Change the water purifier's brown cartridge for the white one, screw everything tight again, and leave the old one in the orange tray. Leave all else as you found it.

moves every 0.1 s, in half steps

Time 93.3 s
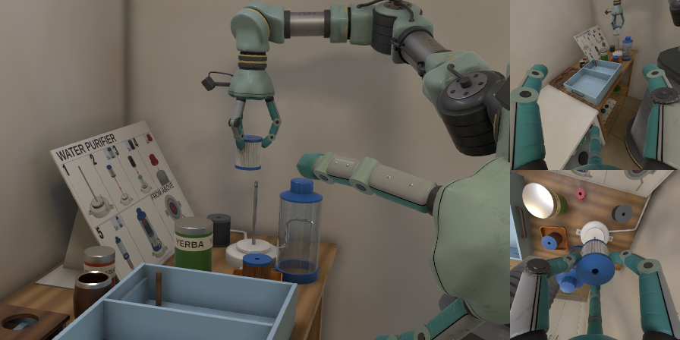C513 R500558571500600500552500585047t500469646i528516646m473516646e569498560 L527536358463528589583467545142t500582647i571459647m429459647e603564304

R542526497
R519542498
R506542498
R503536497
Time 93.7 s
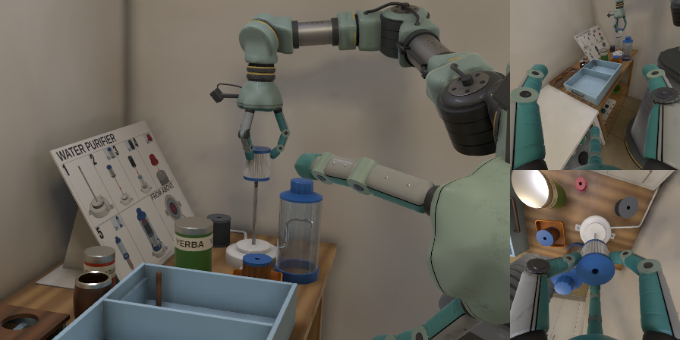C513 R504565571500600500551500586047t500469646i528516646m473516646e573500561 L527536358463528589583467545142t500582647i571459647m429459647e603564304

R504520499
R504508499
hold
hold
hold
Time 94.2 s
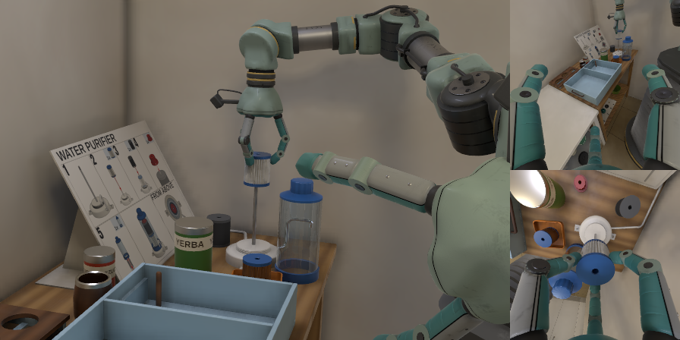C513 R504567571500600500551500586047t500469646i528516646m473516646e573501561 L527536358463528589583467545142t500582647i571459647m429459647e603564304

R503522500
R504550499
R504578499e493544511
R504594499
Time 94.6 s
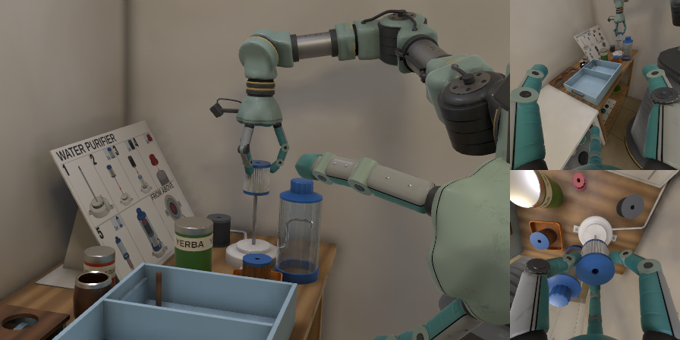C513 R504574571500600500551500586047t500469646i528516646m473516646e573504562 L527536358463528589583467545142t500582647i571459647m429459647e603564304

R502600499
R503602497
R503596497
R503588497
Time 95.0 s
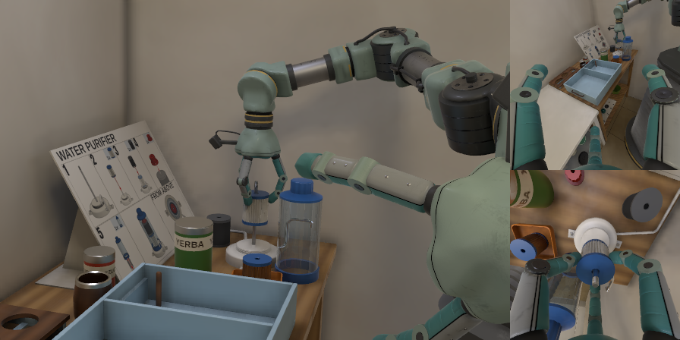C513 R504591571500600499551500586047t500469646i528516646m473516646e571511563 L527536358463528589583467545142t500582647i571459647m429459647e603564304

R504570499e485538504
R504552499t500518494i475487489m523485489e491526502
R504530499t500506498i491495497m508494497e496516501
Rt500499500i501500500m499500500e494506499
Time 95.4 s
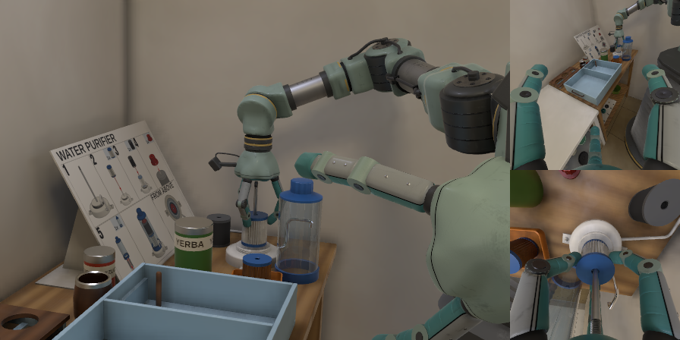C513 R504601571500600500551500586048t500468646i528516646m472516646e569516564 L527536358463528589583467545142t500582647i571459647m429459647e603564304

R504500499500502500500t500498500i502501500m498501500
Rt500497500i502502500m498502500
R503498500t500497500i503502500m497502500
Rt500490500i508505500m492505500
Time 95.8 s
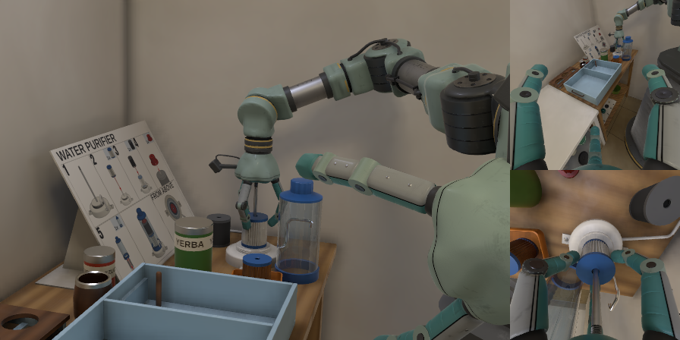C513 R504602571500600500551500586055t500465646i531518646m470518646e569516564 L527536358463528589583467545142t500582647i571459647m429459647e603564304

Rm492504500
Ri505503500
hold
R502482499501500502500
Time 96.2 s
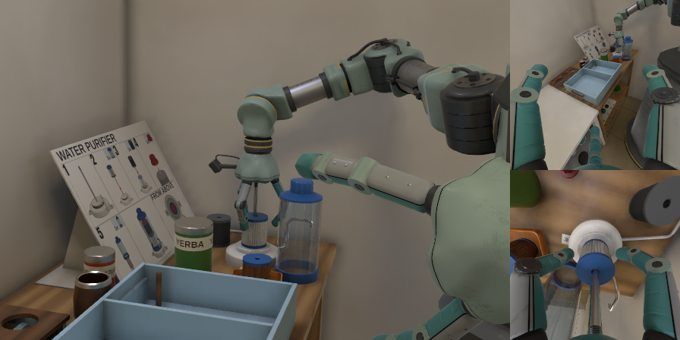C513 R504602571500600500551500586071t500457646i538522646m463521646e569516564 L527536358463528589583467545142t500582647i571459647m429459647e603564304

R502456499
R494434508510496500500t500496500i503502500m496502500
R478422523526492497500
R454430545542488494500e447472486
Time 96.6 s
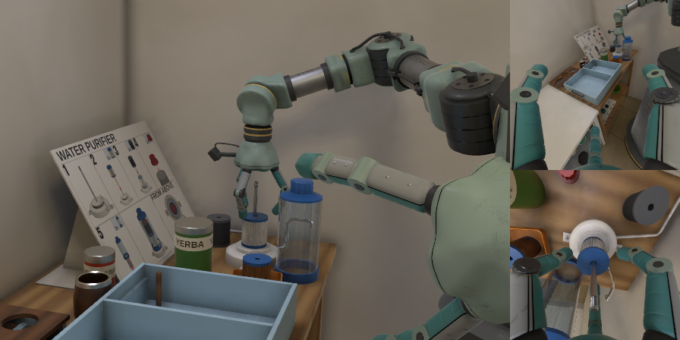C513 R503594573500600504550496586076t500454646i540523646m460523646e569512563 L527536358463528589583467545142t500582647i571459647m429459647e603564304

R430446566556486493500
R414468584562486490500
R407488592564486489500
R421510580558486489500
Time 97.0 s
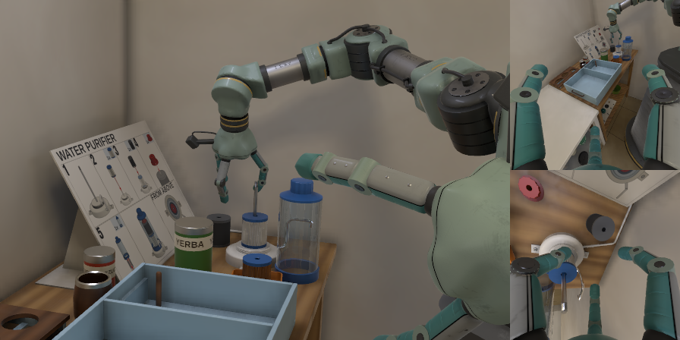C513 R490587586504593535543467584079t500453646i541523646m459523646e555510560 L527536358463528589583467545142t500582647i571459647m429459647e603564304

R443530557548488492500
R470534533532492495500
R489524515519496498500
hold
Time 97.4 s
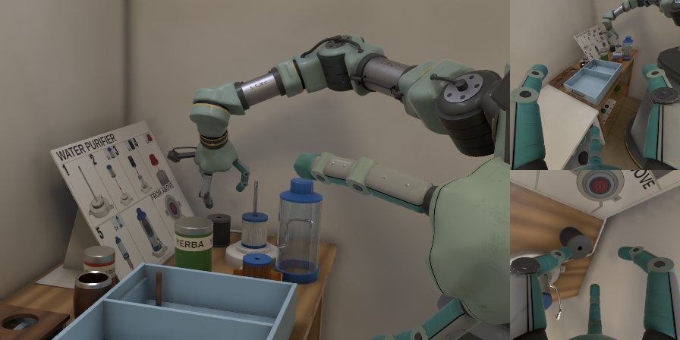C513 R482592594505584554536448577079t500453646i541523646m459523646e545516557 L527536358463528589583467545142t500582647i571459647m429459647e603564304

hold
hold
hold
hold
hold
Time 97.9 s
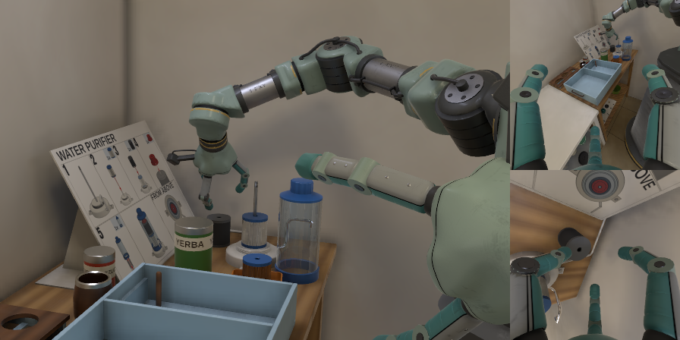C513 R482592594505583556536446576079t500453646i541523646m459523646e545516556 L527536358463528589583467545142t500582647i571459647m429459647e603564304

R502524499
R502554499
R502586499
R502598499
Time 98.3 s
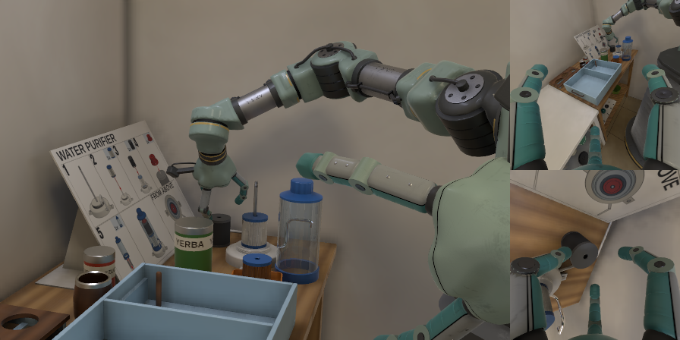C513 R482601594506583556536446576079t500453646i541523646m459523646e542519556 L527536358463528589583467545142t500582647i571459647m429459647e603564304

R502592499
R502576499t500504500i496498500m504498500
R504548499500500503500t500512500i490494500m510494500
R504522499i490494500m510494500
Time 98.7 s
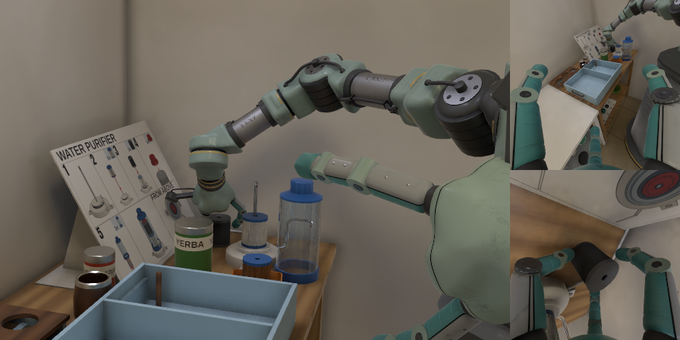C513 R482614594505583556536446576065t500460646i535520646m464520646e537525554 L527536358463528589583467545142t500582647i571459647m429459647e603564304

R504504499500502503500t500511500i490494500m510494500
R502498499500502503500t500510500i490495500m507496500
R502496499500504503500t500504499i492496498m508496498
Rt500513495i480489492m520488492
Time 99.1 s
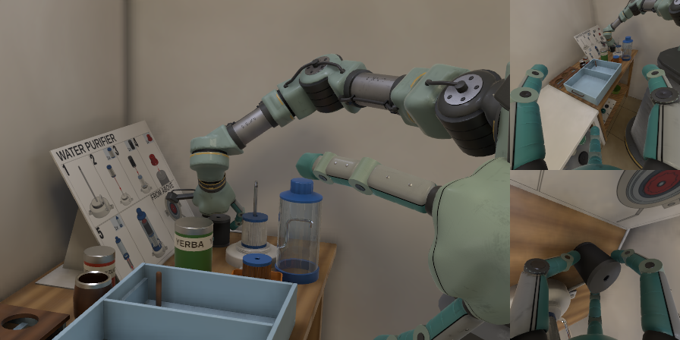C513 R482614594505583556538447576055t500466646i530517647m468518647e537525553 L527536358463528589583467545142t500582647i571459647m429459647e603564304

R503498500501504502500t500522490i469482483m532481483
Rt500523491
R503498500501502502500t500521491i470485485
Rt500521492i470486486
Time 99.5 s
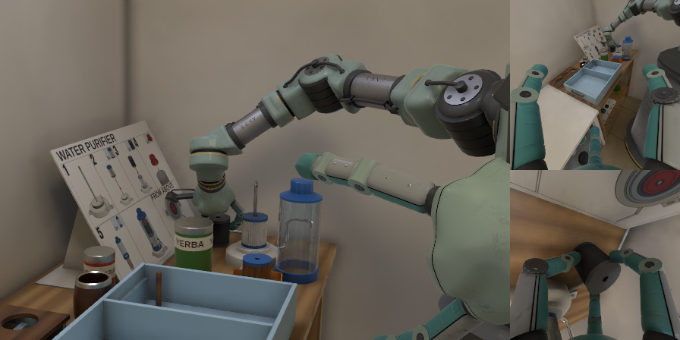C513 R482614594505583556540447575051t500468645i529515645m469517646e537525553 L527536358463528589583467545142t500582647i571459647m429459647e603564304

hold
hold
R503470500
R503440500500498500500
R503400500498494501500i470487486e538458518
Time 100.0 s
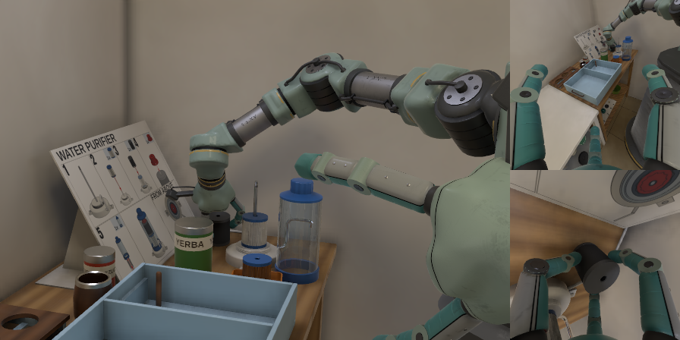C513 R482611594505583556539447575049t500469645i528513645m468516646e538524554 L527536359463528589583467545142t500582647i571459647m429459647e603564304

R506372498496488501500i471490486m533484484e552446522
R512356493493486501500e563442523
R519352485493484501500i470491486
R530358470493484498500
